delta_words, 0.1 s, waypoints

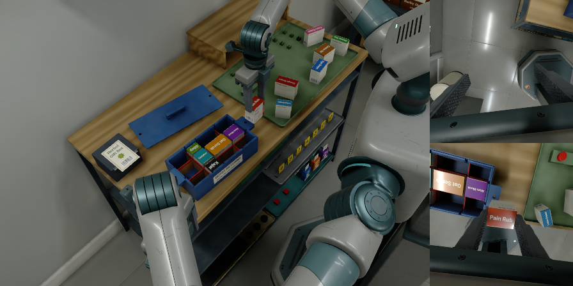R 61 908 856, 0 100 1, 67 -1 74, 54. L -141 816 323, 0 100 0, 39 0 92, 128. Base. Camera 1087, -6 79 61, 100 8 0

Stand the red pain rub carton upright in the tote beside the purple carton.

R left 37 down 8 near 65 cw 5 close 2 L away 1 tipaway 0 B499499500
